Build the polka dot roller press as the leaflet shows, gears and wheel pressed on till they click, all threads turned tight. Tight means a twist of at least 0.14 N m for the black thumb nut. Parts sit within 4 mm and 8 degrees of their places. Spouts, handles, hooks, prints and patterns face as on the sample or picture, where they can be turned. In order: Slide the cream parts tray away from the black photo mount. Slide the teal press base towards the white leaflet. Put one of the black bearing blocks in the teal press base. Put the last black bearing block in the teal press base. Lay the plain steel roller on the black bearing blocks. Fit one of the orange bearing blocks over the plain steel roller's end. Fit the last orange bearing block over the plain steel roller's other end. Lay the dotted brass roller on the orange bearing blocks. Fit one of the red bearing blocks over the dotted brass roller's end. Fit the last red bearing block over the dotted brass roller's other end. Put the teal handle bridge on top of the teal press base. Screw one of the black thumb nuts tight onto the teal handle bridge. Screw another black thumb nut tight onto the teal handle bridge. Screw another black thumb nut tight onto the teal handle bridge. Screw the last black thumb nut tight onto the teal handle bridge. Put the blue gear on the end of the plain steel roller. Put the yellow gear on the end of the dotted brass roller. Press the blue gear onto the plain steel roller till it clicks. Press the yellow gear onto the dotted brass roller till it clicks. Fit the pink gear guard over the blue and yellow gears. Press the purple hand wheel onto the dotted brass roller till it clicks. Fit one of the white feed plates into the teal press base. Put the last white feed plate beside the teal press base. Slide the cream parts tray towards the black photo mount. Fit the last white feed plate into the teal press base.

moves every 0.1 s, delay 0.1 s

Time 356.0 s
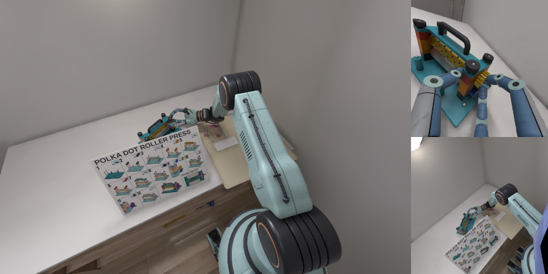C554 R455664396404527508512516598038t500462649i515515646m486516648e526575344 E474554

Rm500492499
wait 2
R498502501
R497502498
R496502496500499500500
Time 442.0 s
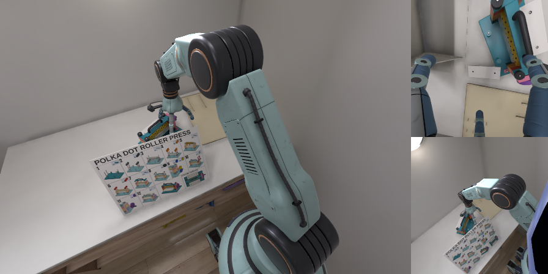C554 R465643370492599486517515597142t500410642i577545643m423545642e512537316 E474554

R502514499495545507500
R501520499494539507500
R501526499494533506500
R501531499495523504500
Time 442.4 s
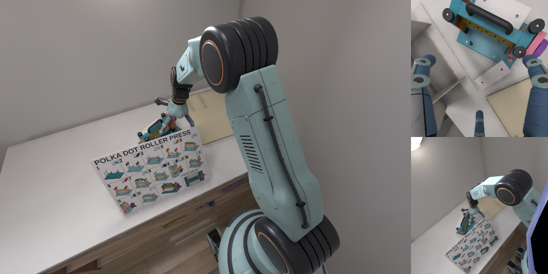C554 R465650370474596489570527567142t500410642i577545643m423545642e515537318 E474554

R501534500497513502500
R500532500499506501500
R499526500
R500518500
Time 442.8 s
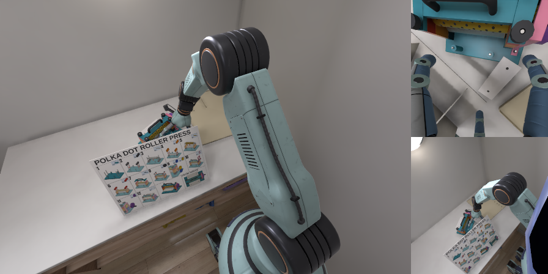C554 R465664370469595490580532551142t500410642i577545643m423545642e513543323 E474554

R500511500
R500505500
hold
hold
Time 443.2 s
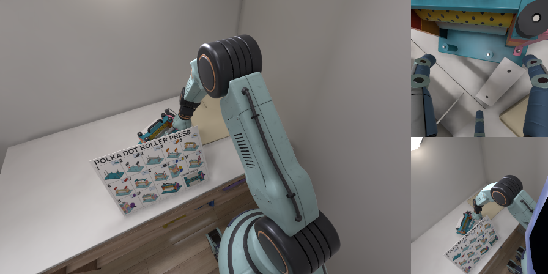C554 R465668370469595490579531552142t500410642i577545643m423545642e513545324 E474554

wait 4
R501503499
R501507499
R501510498500500499500
R501512498500500498500
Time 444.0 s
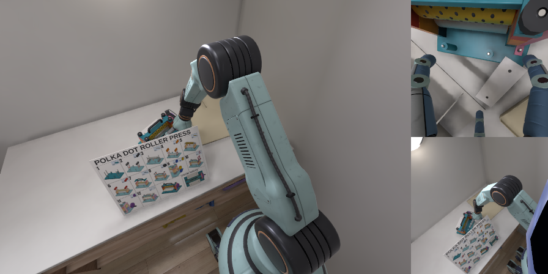C554 R466671369469595490580531552142t500410642i577545643m423545642e512546325 E474554

R500513499
R500512500
R500509501
R500505501
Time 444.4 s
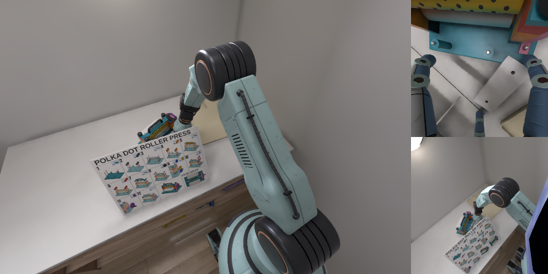C554 R466676369471595490580530552142t500410642i577545643m423545642e511549327 E474554

hold
hold
hold
Ri501501499
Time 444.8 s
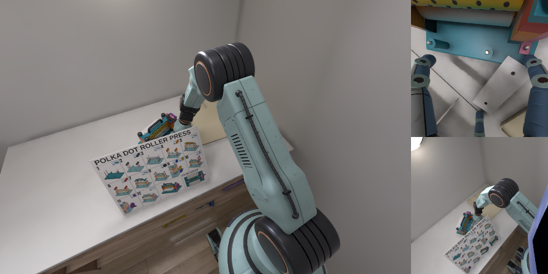C554 R466676369471595491580529552142t500410642i577544642m423545642e511549327 E474554

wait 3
Ri494497504m506496504
Ri492496506m509494506
Rm509495506
Ri494497504m504498503
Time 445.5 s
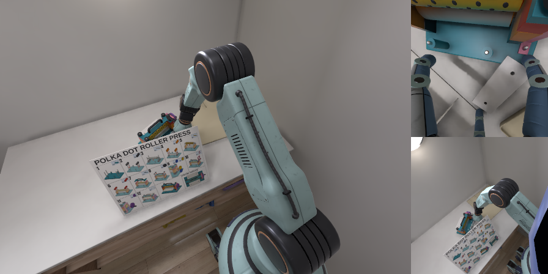C554 R466676370471595491580529552142t500410642i576543645m428541646e511549327 E474554

R499503499i494497503m505498502
Rm505498502
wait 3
R499502499m504498502
R499501499
R499498499
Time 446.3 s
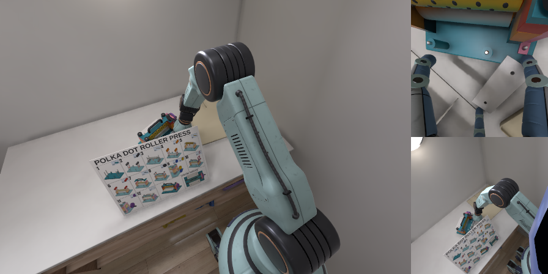C554 R466676370471595491580529552142t500411642i575543645m429541647e511549326 E474554

R500494499m504498502
R500493500m505498502
R500494501i496499502m507498503
R500497500499500500500m507497503
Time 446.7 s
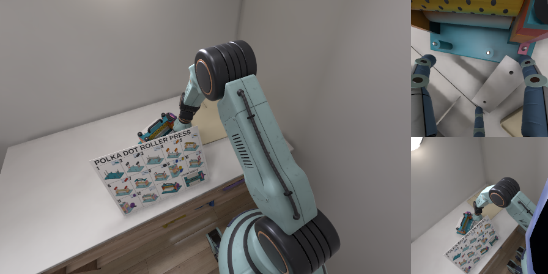C554 R466673369471595491580530552142t500411642i574542646m430539648e511548326 E474554

hold
R500500500i494498503m506498503
Rm505499502
hold
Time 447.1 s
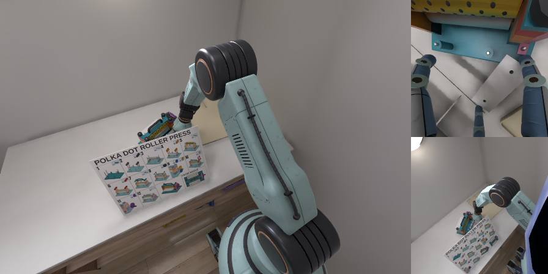C554 R466673369471595490580530552142t500411642i574541647m430538649e512548326 E474554

hold
hold
R500495500
R500489500
R500480500
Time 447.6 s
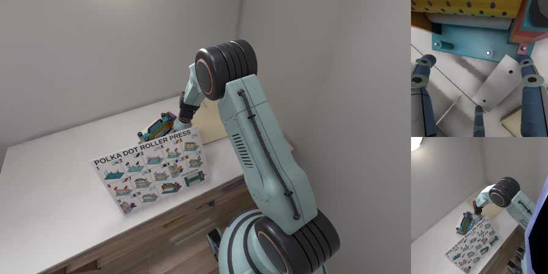C554 R466671369471595490580530552142t500411642i574541647m430538649e512546325 E474554

R500472500
R500466500500499500500
R499462502501497499500
R496461505502493498500
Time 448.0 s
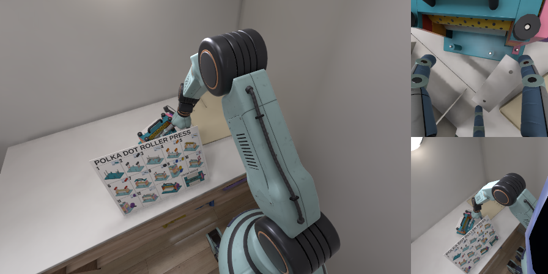C554 R466658370471595490579530553142t500411642i574541647m430538649e515538319 E474554

R493463508502488498500
R491465510504480497500
R489468510505472495500
R487473508505465494500
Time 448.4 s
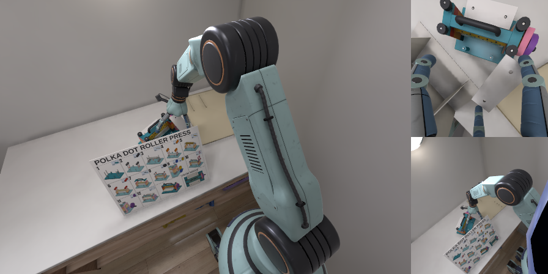C554 R463642373477597489565523572142t500411642i573541647m430538649e514536316 E474554

R486478506505458493500
R486486502504454493500
R488494497501453493500
R490502493499452493500
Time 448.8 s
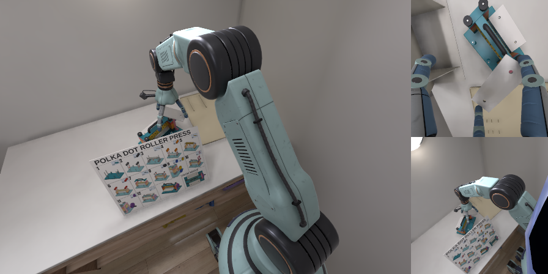C554 R457634375496599487510514599142t500411642i573541647m430538649e506541317 E474554

R492509490497451493500
R495516486494454493500
R498521484493458494500
R500523485493466495500
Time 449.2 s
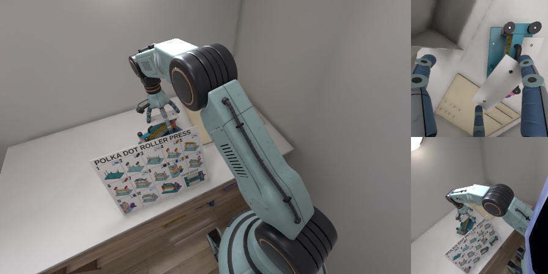C554 R455639370517597485444522580142t500411642i574541647m430538649e498548317 E474554

R501521486494476496500
R501516491496486498500
R500509495498493499500
R500504498
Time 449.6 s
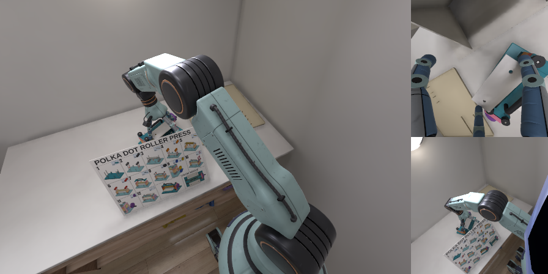C554 R456647365527595485423530556142t500411642i574541647m430538649e494552317 E474554

R500501500500499500500
hold
R500500500
hold
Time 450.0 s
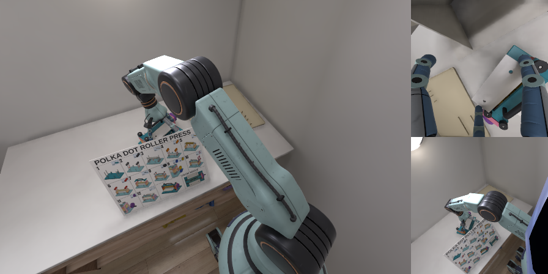C554 R455648364527595485422530555142t500411642i574541647m430538649e494552317 E474554

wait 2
R500507500
R499515501
R499523502500500499500
R499527503
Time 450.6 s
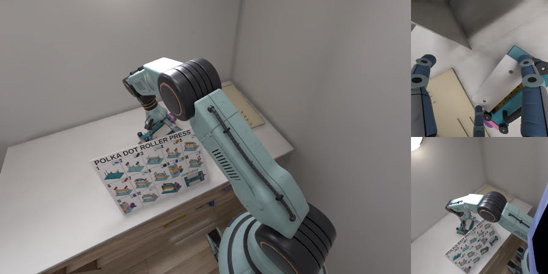C554 R455652365527595485422531555142t500411642i574541647m430538649e493555318 E474554

R499523502500500499500
R499516501
R499510500
R500506500
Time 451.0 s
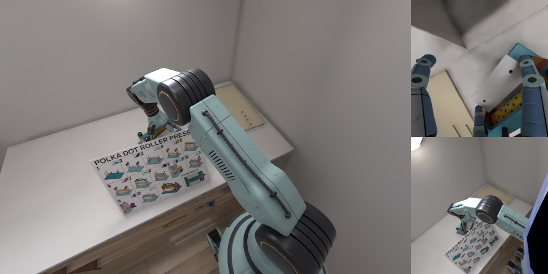C554 R455661365529595485423532555142t500411642i574541647m430538649e491561320 E474554

R500504500
R500504500
R500503500
R500502500
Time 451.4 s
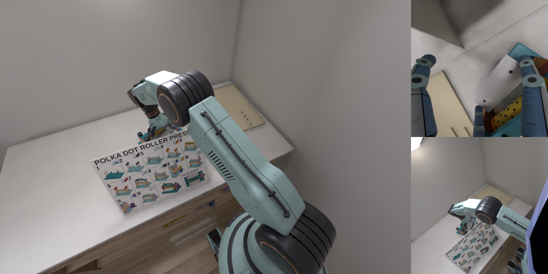C554 R455663365529595485423532555142t500411642i574541647m430538649e490562320 E474554

hold
hold
hold
hold
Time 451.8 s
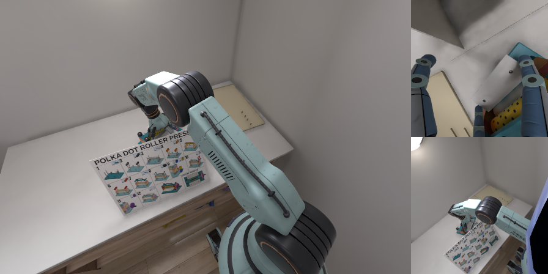C554 R455663365529595485423532555142t500411642i574541647m430538649e490562320 E474554

hold
R500501500501500501500
R501502499501500503500
R501502499502500504500
R501502500502500504500
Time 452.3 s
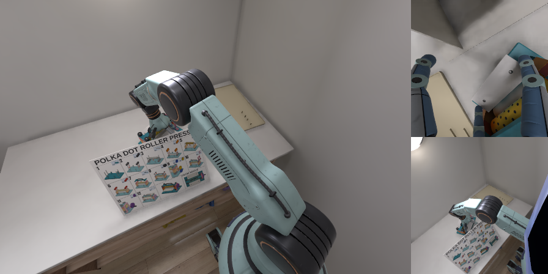C554 R455664365525596487422528555142t500411642i573541647m430538649e491559320 E474554

hold
hold
R500500500
hold
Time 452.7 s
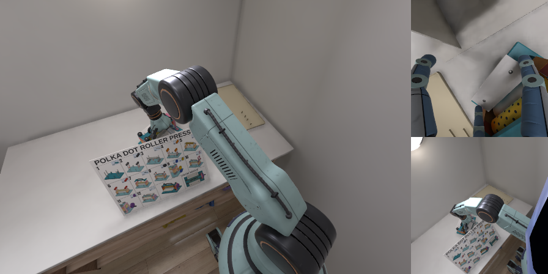C554 R455665365523596488421526556142t500411642i573541647m431538649e492558320 E474554

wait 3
Ri505503497m491505496
Ri508505495m490506495
Ri510506494m489507494
Ri502502498m498502498
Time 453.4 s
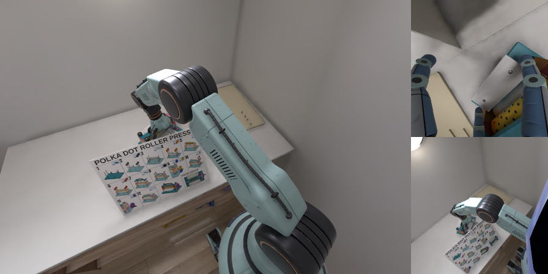C554 R455665365523596488421526556142t500411642i578544644m423543645e492558320 E474554

Ri497499501m499502498
Rm496503497
Ri497499501m493505495
Rm493505495
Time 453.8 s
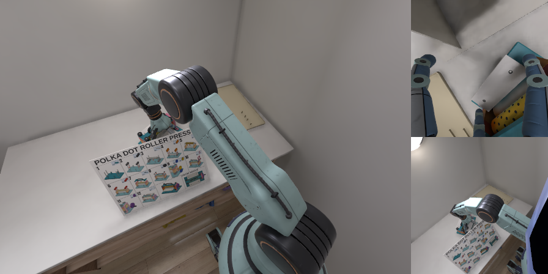C554 R455665365523596488421526556142t500410642i577544644m422544644e492558320 E474554

hold
hold
R500499499m498502498
R500497499m494504494
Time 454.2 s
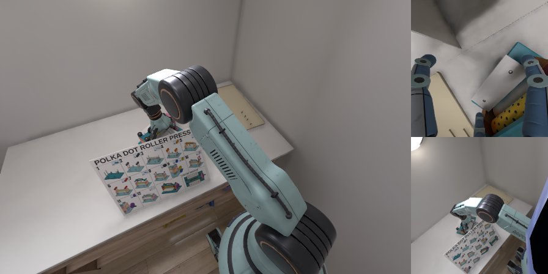C554 R455664365523596488421526556142t500410642i576544644m417548641e492558320 E474554

R501491498
R502484498
R501475498
R500467499
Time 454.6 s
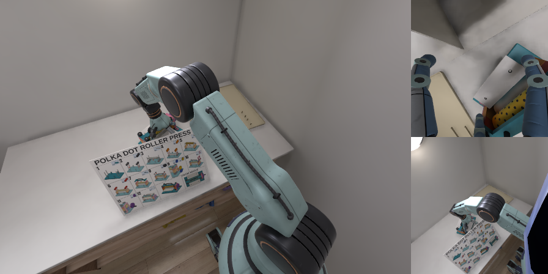C554 R456659364523597488421526556142t500410642i576544644m416549640e494553318 E474554

R499460501
R498457502
R497461503
R497467503
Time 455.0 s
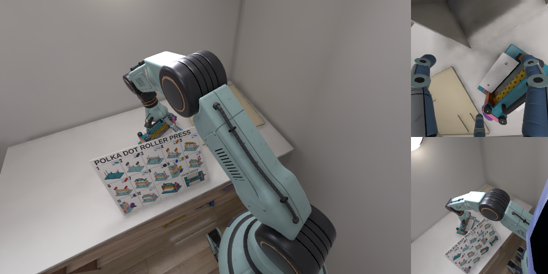C554 R455642365523597488421526556142t500410642i576544644m415549640e497546315 E474554

R498477503
R498484502
R499493501
hold
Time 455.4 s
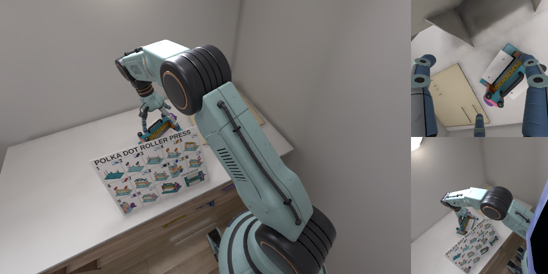C554 R454632366523597488421526556142t500410642i576544644m415549639e497545314 E474554

hold
hold
hold
hold
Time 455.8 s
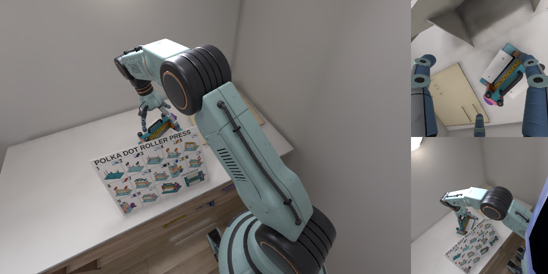C554 R454632366523596488421526556142t500410642i576544644m415549639e497545314 E474554

hold
hold
hold
hold
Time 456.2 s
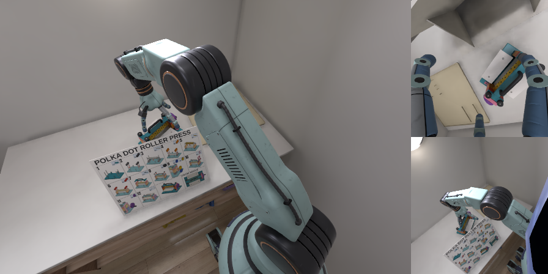C554 R454632366523596488421526556142t500410642i576544644m415549639e497545314 E474554

done
